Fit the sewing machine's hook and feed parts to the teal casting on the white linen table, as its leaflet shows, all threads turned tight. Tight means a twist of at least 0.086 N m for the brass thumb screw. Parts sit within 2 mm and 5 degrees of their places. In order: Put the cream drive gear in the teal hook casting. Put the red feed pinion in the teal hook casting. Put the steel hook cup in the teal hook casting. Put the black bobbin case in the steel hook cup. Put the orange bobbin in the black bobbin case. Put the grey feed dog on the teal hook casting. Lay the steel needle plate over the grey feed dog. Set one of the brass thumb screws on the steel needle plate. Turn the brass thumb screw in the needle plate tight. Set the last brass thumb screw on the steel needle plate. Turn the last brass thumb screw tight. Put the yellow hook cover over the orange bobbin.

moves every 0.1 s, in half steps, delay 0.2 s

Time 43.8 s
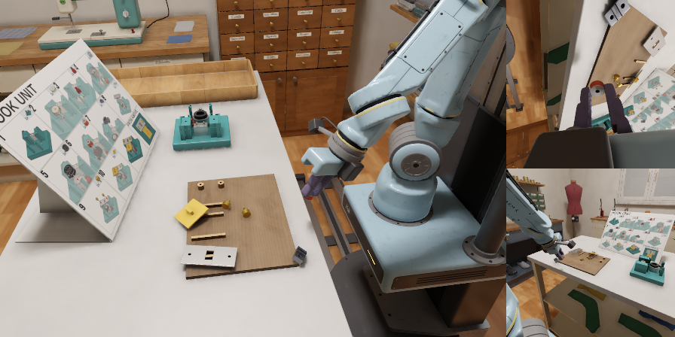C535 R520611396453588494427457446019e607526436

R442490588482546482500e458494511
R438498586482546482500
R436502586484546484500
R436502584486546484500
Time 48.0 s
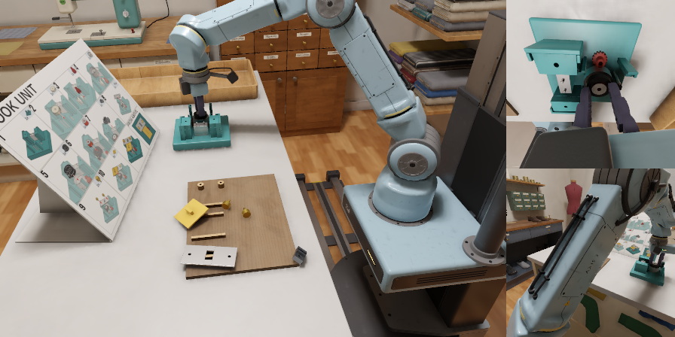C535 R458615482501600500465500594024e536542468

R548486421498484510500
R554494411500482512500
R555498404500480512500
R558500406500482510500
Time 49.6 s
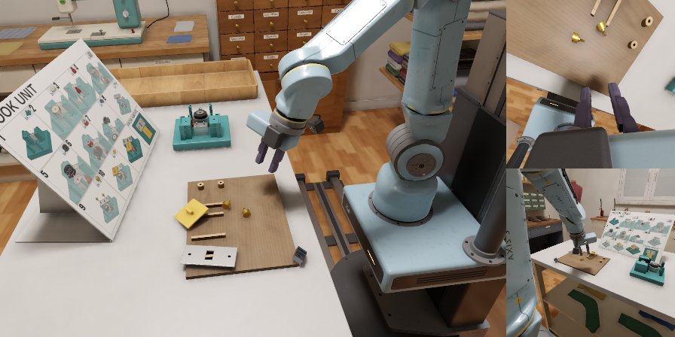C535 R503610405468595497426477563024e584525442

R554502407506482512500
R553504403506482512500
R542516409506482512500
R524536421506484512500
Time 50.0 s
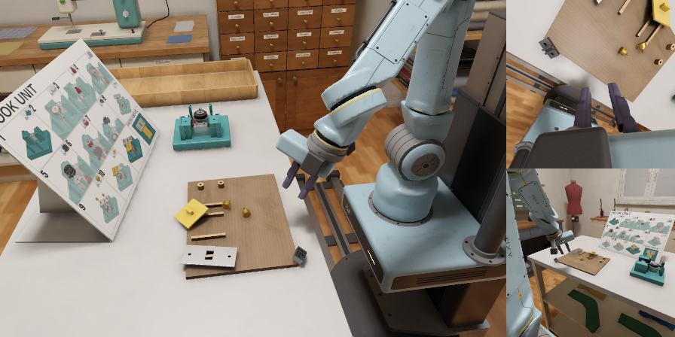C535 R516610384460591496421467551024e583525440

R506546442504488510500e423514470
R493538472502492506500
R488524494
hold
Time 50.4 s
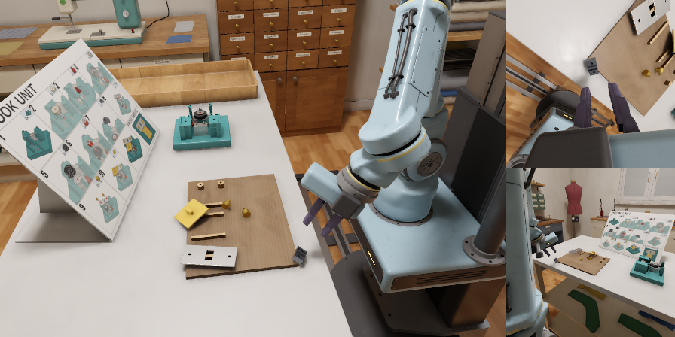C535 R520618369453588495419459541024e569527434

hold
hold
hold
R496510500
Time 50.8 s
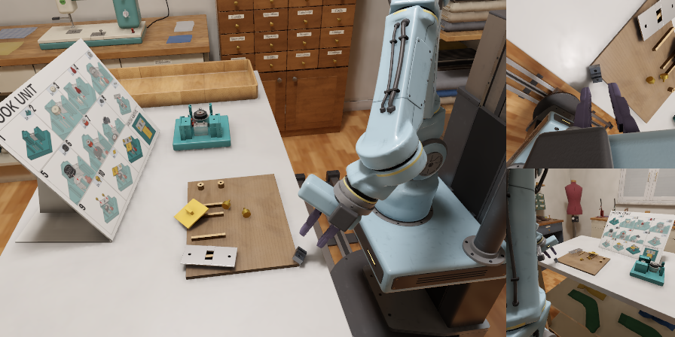C535 R519620368453588495419458540024e568528433

R490518498498500502500
R486528498
R484532498498500502500
R484526498498500502500
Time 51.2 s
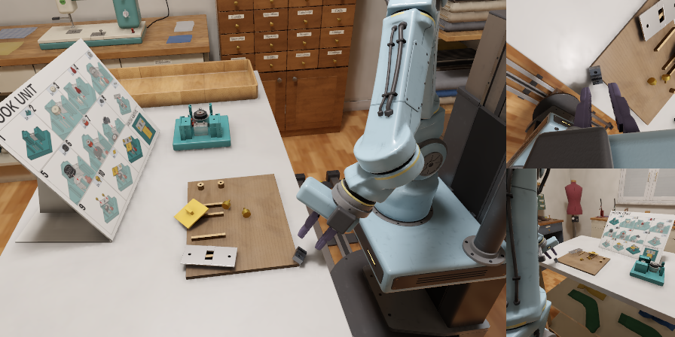C535 R517623368452588494419458541024e564529432

R490518498498500502491
R496510500500500500500
hold
R500500500500500500495
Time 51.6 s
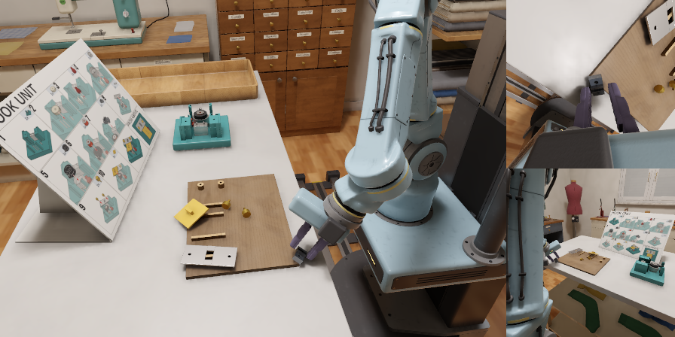C535 R515628368451587494419458541018e560530430

hold
R506488500
R514474504498502498500
R526450511496510494500
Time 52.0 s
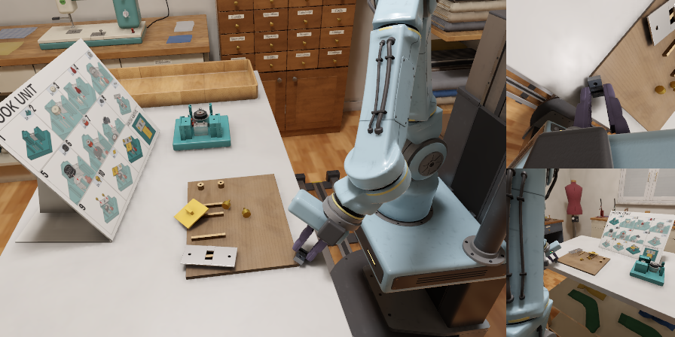C535 R515628368451587494419458541018e561530430

R531430521494516490500
R519424543492520488500
R496432568492522486500
R472454585492522486500
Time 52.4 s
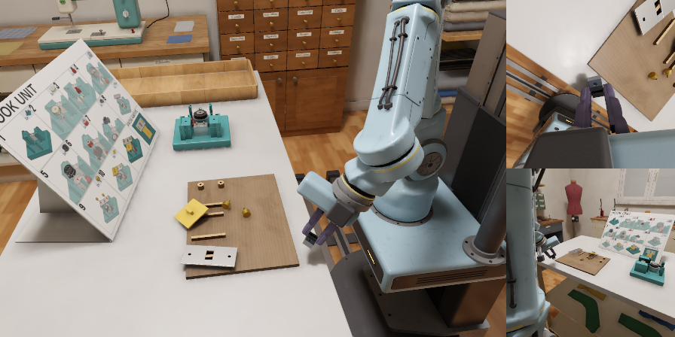C535 R520615372455589494421463549018e577526438

R452476589492522486500
R440492592492524486500
R438498592492524486500
R438502592494524488500
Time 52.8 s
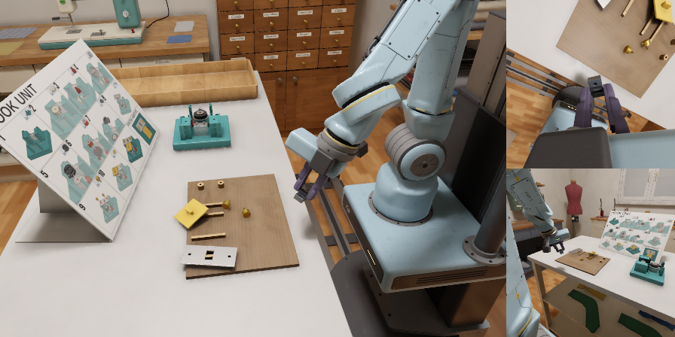C535 R512607390464593495428475565018e587524441

R438502592496524488500
R438500590496524488500
R438500592496526488500
R438500590496524488500
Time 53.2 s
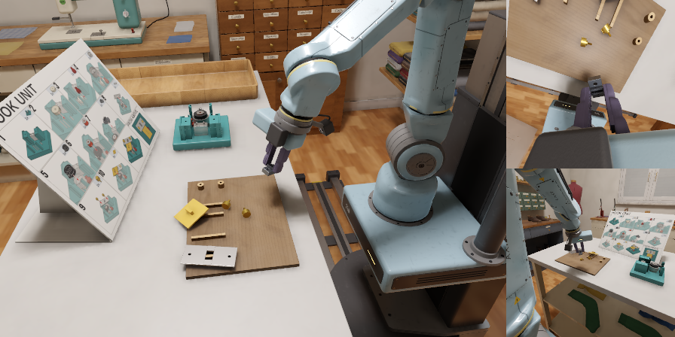C535 R499607411472596496439486578018e580525444

R438500590496524488500
R438500590496526488500
R438500592498526488500
R438500590500524488500
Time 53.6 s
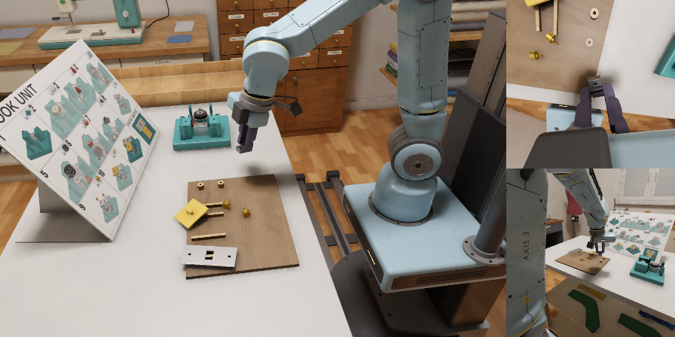C535 R485607431481598497455494589018e568527449

R436500592500524488500e429524540
R436502592500526488500
R438502590500526488500
R442506584500524488500
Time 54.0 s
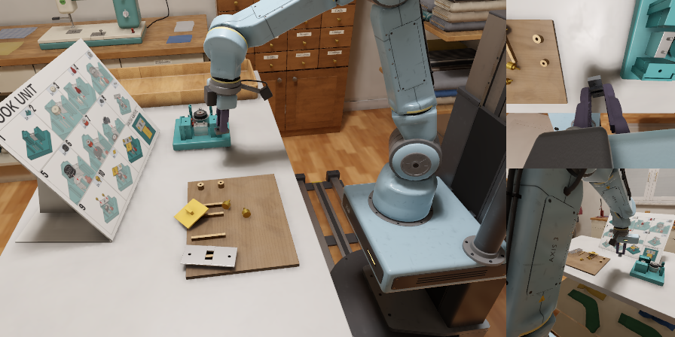C535 R471607452490599499472498596018e552532457

R450512573500520490500
R467518549500514494500
R487520520502508498500
R496512506502504500500
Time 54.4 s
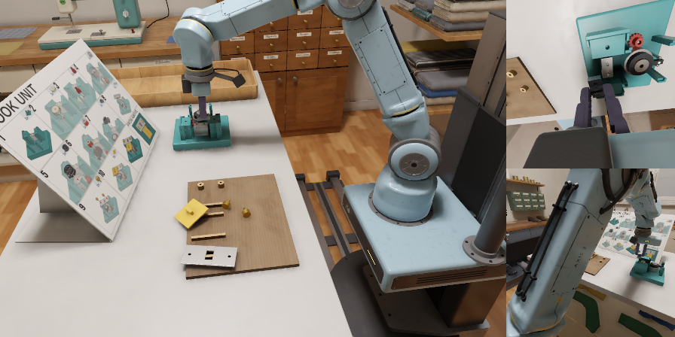C535 R459609469498600499489501599018e539539464

R498506502
hold
R500502500
hold
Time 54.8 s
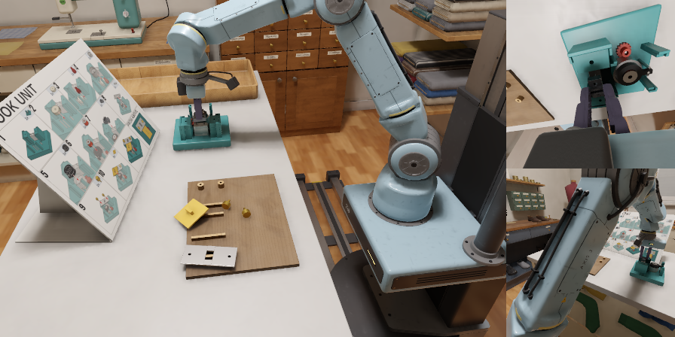C535 R458612471499600500491500600018e538540464

R500500500
hold
R500502500
R500506500498500502500
R500510500
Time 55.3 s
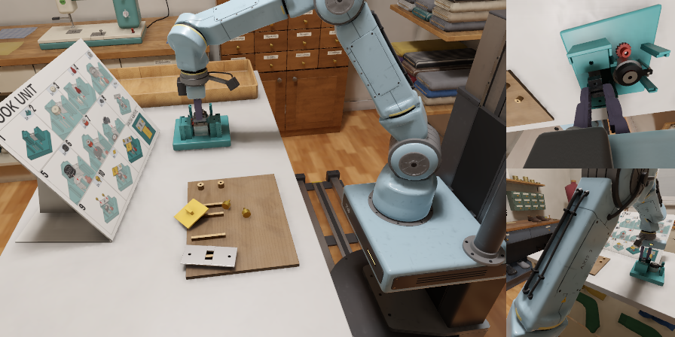C535 R458612471499600500491500600018e538540464

R500510500
R498512500
R500512500
R500508500
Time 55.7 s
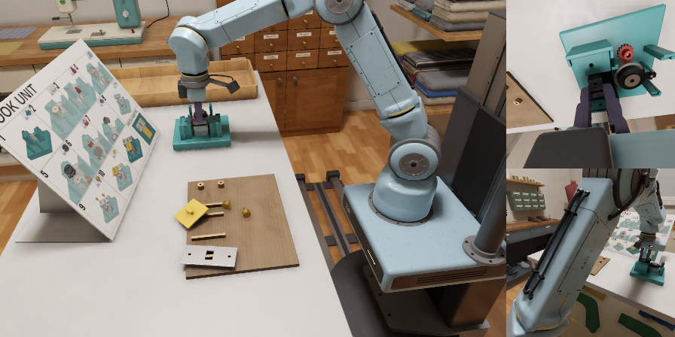C535 R458614471498600499491501600018e538540464

hold
hold
R500504500500500500510
R500504500500500500504
hold
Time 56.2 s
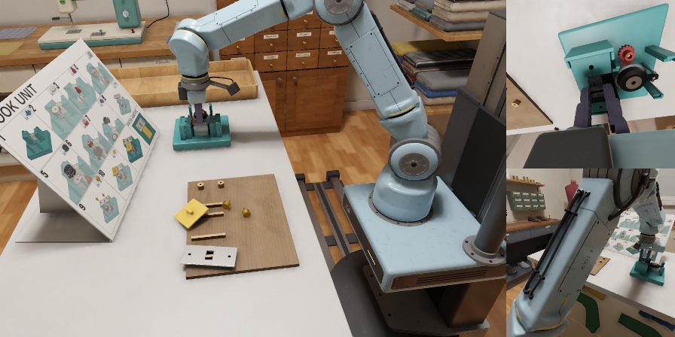C535 R458615471498600499491501600018e538541464

hold
R500498498
hold
R500490498
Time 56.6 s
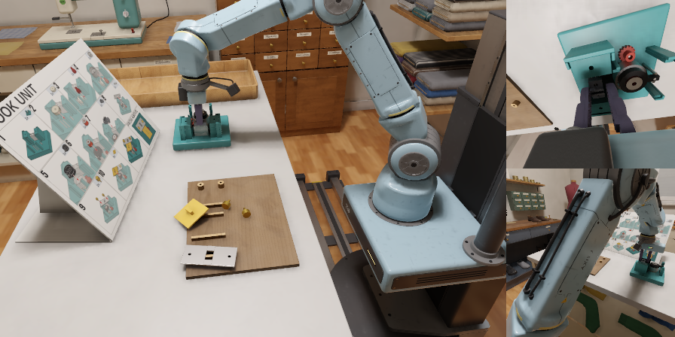C535 R458615471498600499491501600022e538541464

R500480498
R503472480500502500529
R507474448502504500500
R510480418504504500500
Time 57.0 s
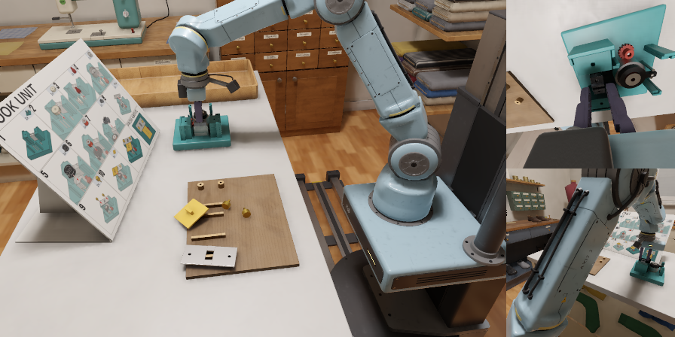C535 R459612469498600499492501600022e539540463

R511492402504504500500
R511498396502506498500
R511500396502506498500
R511500396504504500500
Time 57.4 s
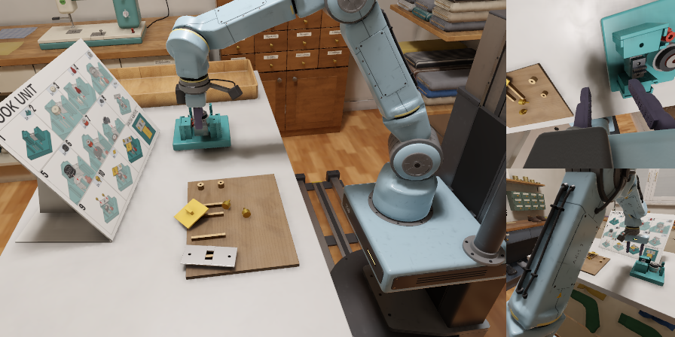C535 R461609448498600502495498600051e541537454

R511500394504504500500
R511500394502506498500
R511500396502506500500
R511500396504504500500
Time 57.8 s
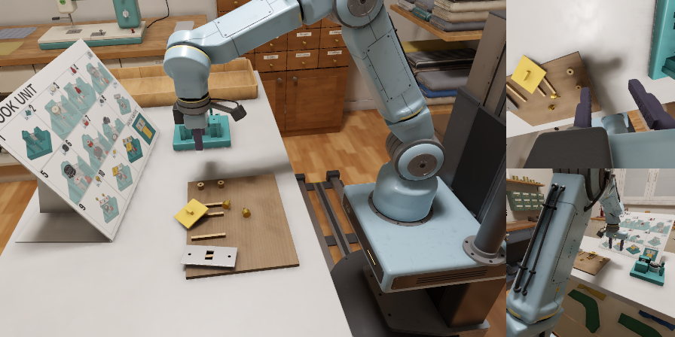C535 R463609425499600504499496600051e540538445

R511500396504504500500
R511500396502504500500e481518458
R513500394502504500500
R511500396502506498500
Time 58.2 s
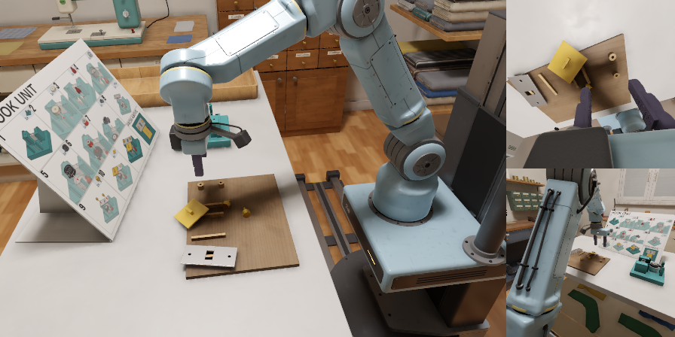C535 R466609401500600507503493600051e537540435

R511500394502506498500
R511506394504504500500
R511512396504504500500
R510530410502504500500
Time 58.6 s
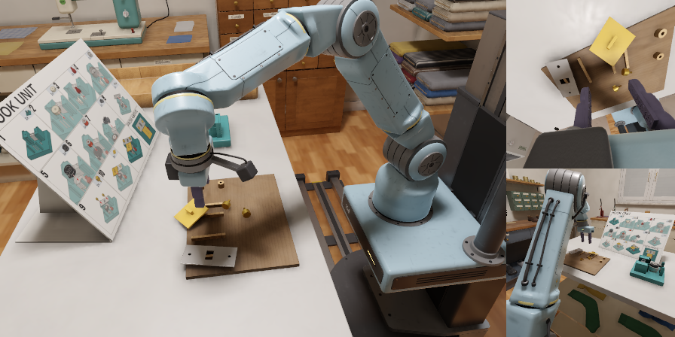C535 R468609378501600510507490599051e533546422

R508552436502504500500
R505556462502504500500
R502542484
R502524498
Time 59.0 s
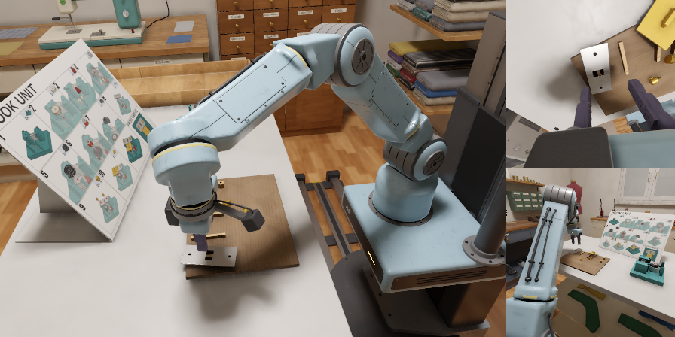C535 R470619363502599512510488599051e529554411

R500510502
R500504502
hold
hold
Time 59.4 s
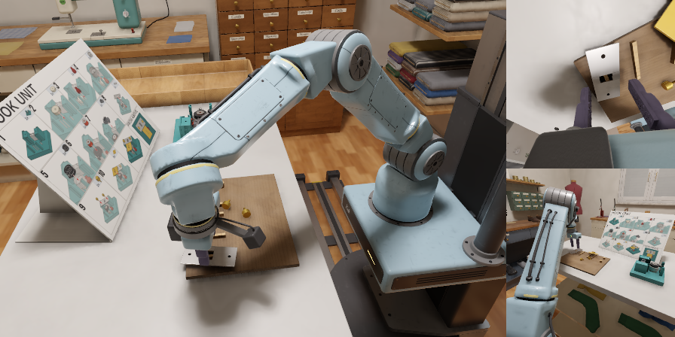C535 R470622363502599512511488599051e528554411

hold
R500508502494500502500
R500516504486500502500
R500518506484500502500
R500516506486500502500
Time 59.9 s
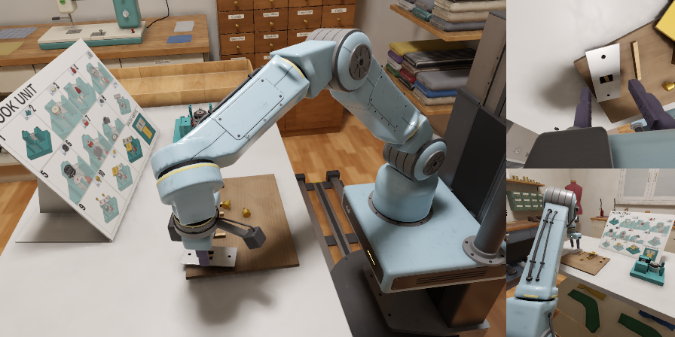C535 R470623363501600509511491599051e529553413

R500516502490500500500
R500512500
R500508500
hold
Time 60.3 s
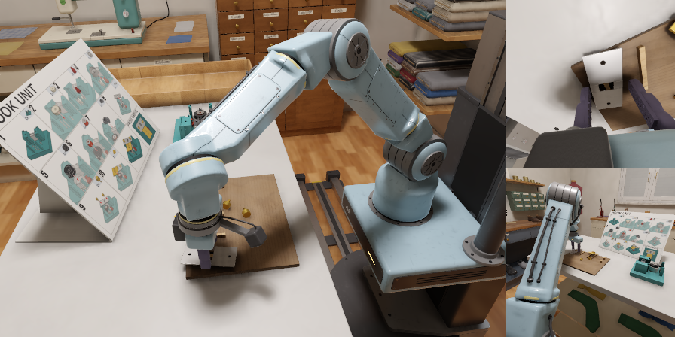C535 R470627364500600499511501599051e528552417

hold
R500500500500500500490
hold
hold
